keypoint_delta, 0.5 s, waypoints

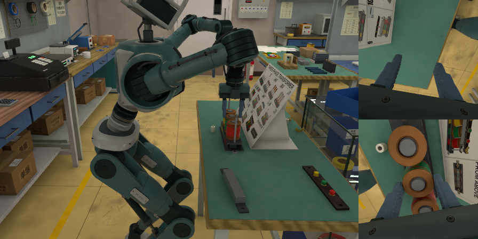R 209 422 1103, 0 100 0, 100 0 -3, 51. L 192 327 1361, 0 100 0, -100 0 2, 55. Base. Camera 525, 0 37 93, 100 0 0

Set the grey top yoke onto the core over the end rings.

R500490500483499501517499500 L491513478516501485485500507
